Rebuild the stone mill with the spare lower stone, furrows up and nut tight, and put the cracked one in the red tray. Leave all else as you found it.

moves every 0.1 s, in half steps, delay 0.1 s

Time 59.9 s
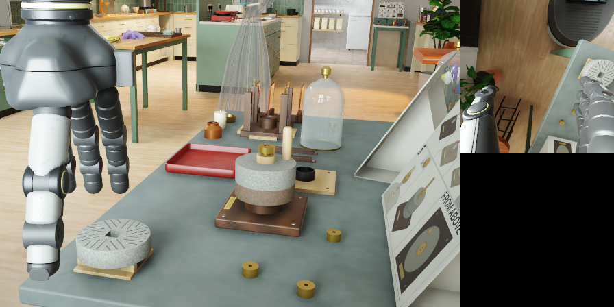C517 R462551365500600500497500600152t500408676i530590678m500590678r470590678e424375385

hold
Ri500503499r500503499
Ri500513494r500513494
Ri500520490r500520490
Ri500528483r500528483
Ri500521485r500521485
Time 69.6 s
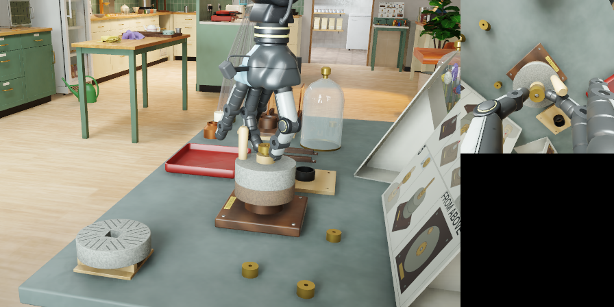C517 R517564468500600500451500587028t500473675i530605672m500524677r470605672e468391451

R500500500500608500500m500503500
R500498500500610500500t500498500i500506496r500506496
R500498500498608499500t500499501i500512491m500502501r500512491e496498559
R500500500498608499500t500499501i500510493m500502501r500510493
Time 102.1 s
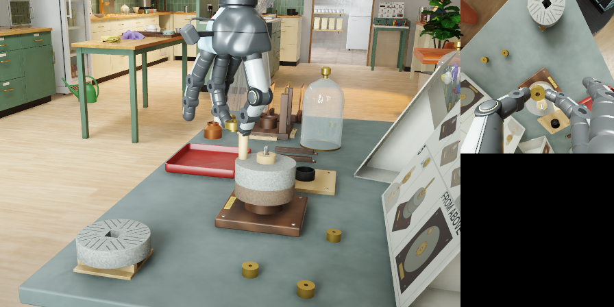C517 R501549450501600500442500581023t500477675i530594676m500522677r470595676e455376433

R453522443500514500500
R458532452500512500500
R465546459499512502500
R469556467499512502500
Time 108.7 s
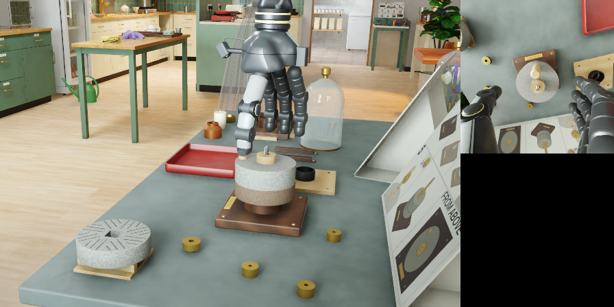C517 R517561468500600500549500587135t500419676i530577679m500578679r470578679e466388462

R499560502t500506500i500490500m500490500r500490500
R498544499t500507500i500489500m500489500r500489500
R500522500t500508500i500489500m500489500r500489500
Rt500508499i500495500m500490500r500490500
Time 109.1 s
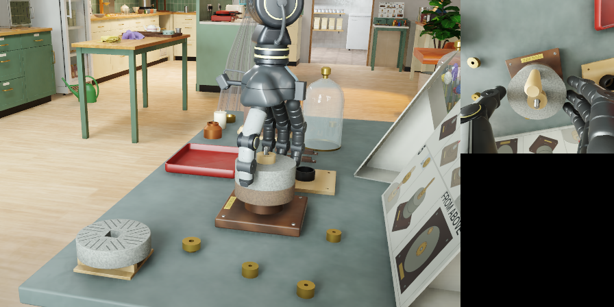C517 R517573468500600500549500587115t500427676i530564678m500565678r470565678e472398462

Rt500509499i500495500m500501500r500495500
Rt500509499i500496500m500502500r500496500
Rt500503500i500497500m500495500
Rt500514501i500491500m500485500r500491500
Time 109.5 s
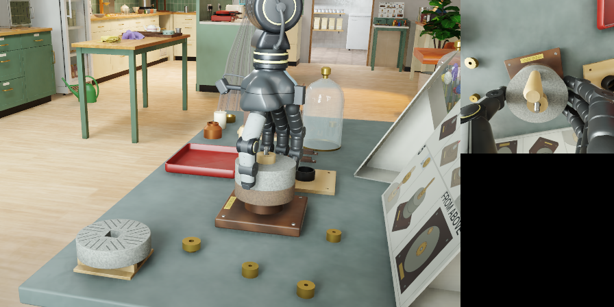C517 R517575468500600500549500587106t500435676i530557678m500564678r470556678e472399462

Rt500527499i500484499m500478499r500484499
Rt500532499i500483499m500478500r500484499
Rt500536497i500480498m500474499r500481498
Rt500534497m500475499r500482498
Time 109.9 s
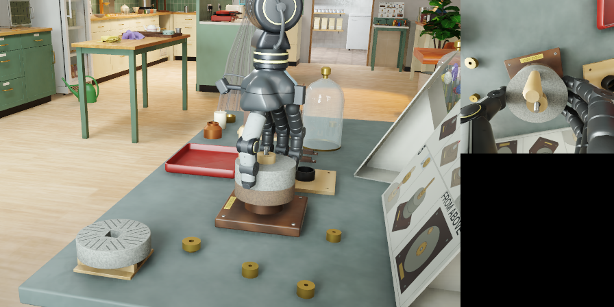C517 R517574468500600500549500587102t500435676i530554678m500561678r470553678e472399463

Rt500532498i500482499m500477499r500483499
Rt500529498i500484499m500478499r500485499
Rt500528498i500485499m500479499r500486499
Rt500526499
Ri500486499m500480499r500487499
Rt500525499
R498496499t500524499
R498480499m500481499
R498460499
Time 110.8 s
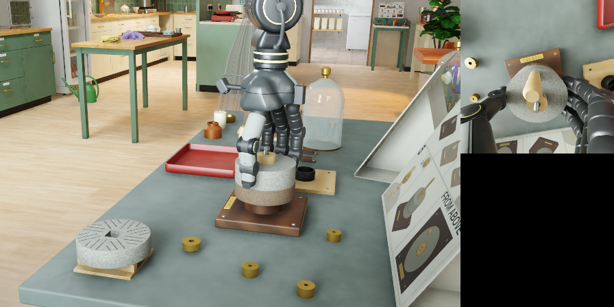C517 R517574468500600500549500587102t500435676i530554678m500561678r470553678e472399463

R498440499
R498430499
R500428497
R497426500500498500500
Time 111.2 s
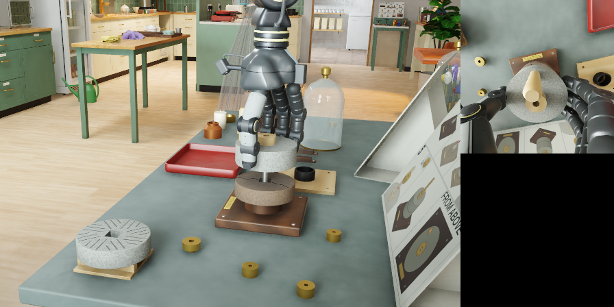C517 R517564468500600500549500587102t500435676i530554678m500561678r470553678e468391462

R482434507500494500500
R461448516500490500500
R433468527502486501500
R414482539500482500500
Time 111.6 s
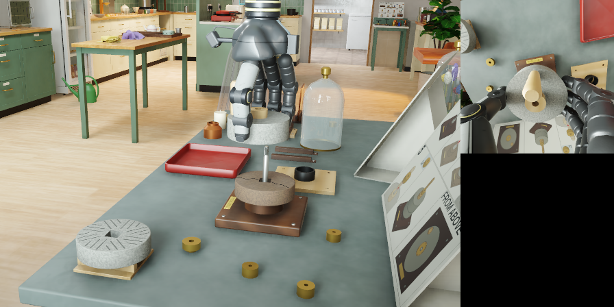C517 R512553470500600500545500589102t500435676i530554678m500561678r470553678e462381461

R402490542499482502500t500524499i500487499r500488499
R402494542499482502500i500488499
R411502536499484502500
R422512532502484501500t500523499r500489499
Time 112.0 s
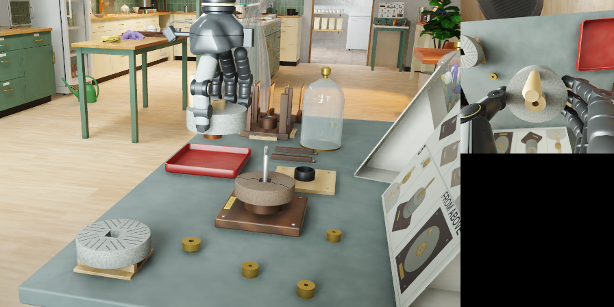C517 R492552479501600500533500595102t500435676i530554678m500561678r470553678e456374468

R431526529502486501500
R442540524500486503500
R451554519499486502500
R464564515499486502500t500523500m500483500
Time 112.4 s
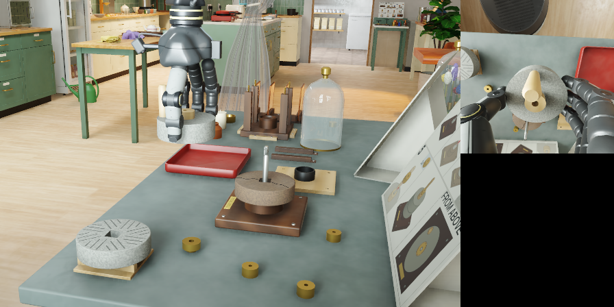C517 R479560485500600500523500597102t500435676i530554678m500560678r470553678e457376476

R473578510500486500500
R484586505500484500500
R490586503500486500500
R496578502500490500500
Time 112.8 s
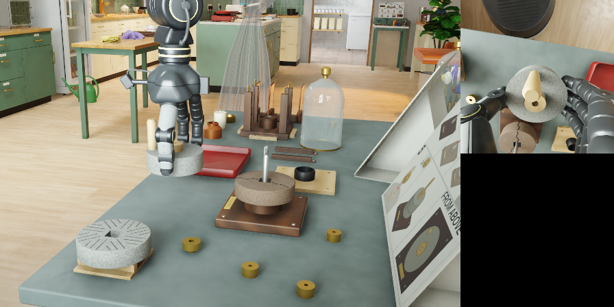C517 R474578487500600500512500599102t500435676i530554678m500560678r470553678e465391484

R497558500500494500500
R498538499
R500524500
R500518500
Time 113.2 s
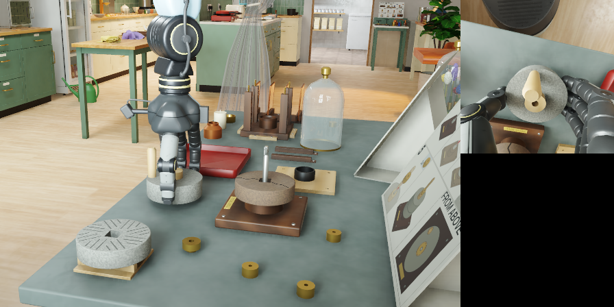C517 R474590487499600500508500600102t500435676i530554678m500560678r470553678e471404488

R500508500
R498498499
hold
hold
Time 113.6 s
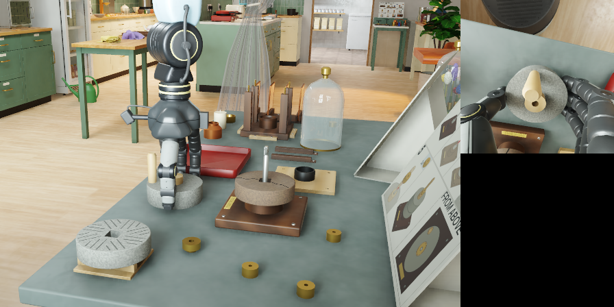C517 R474592487500600500508500600102t500435676i530554678m500560678r470553678e472407489

R498500499t500517500i500491499m500487500r500492499
Rt500506500i500497500m500496500r500497500
R498498499t500499500i500501500m500501500r500501500
hold
Ri500501500r500501500
R498494499t500499500m500501500
R500476500t500497500i500503500m500503500r500503500
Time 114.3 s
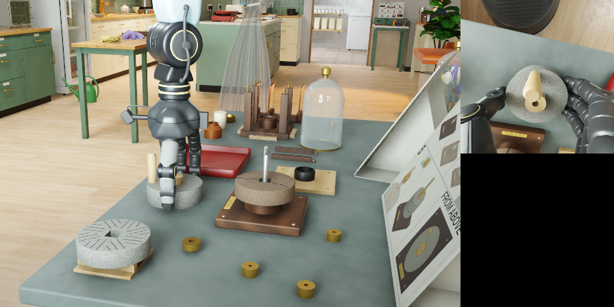C517 R474592487500600500508500600107t500433675i530556678m500563678r470555678e472407489

R500450500t500494500i500509500m500506500r500509500
R501418498t500493500i500513500m500509500r500515500
R501400498t500493500i500513500m500510500r500515500
R506400499t500493500i500511500m500509500r500511500
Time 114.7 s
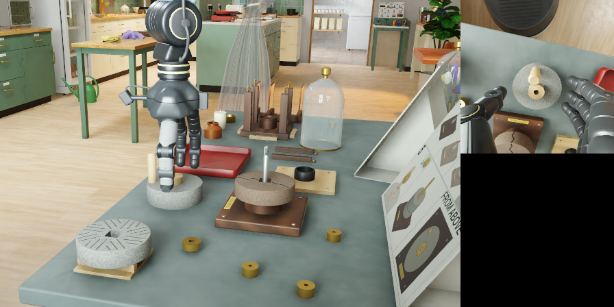C517 R474583487500600500508500600117t500428676i530564678m500568678r470563678e468398487

R511410496500500500500t500496500m500505500
R526426489t500499500m500501500
R543442482m500498500
R563458475e491474441
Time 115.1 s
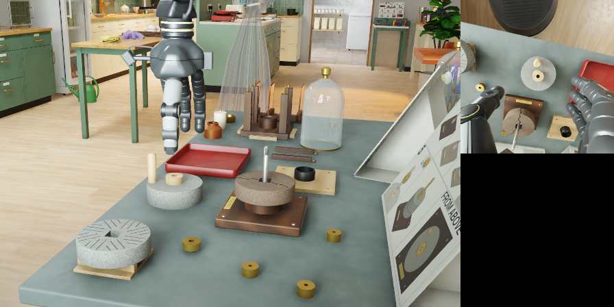C517 R477562485501600500508500600129t500424676i530574678m500576678r470574678e459380480

R579470467e502490440
R593482462e514506438
R602494456e522520437
R606502454e526530442
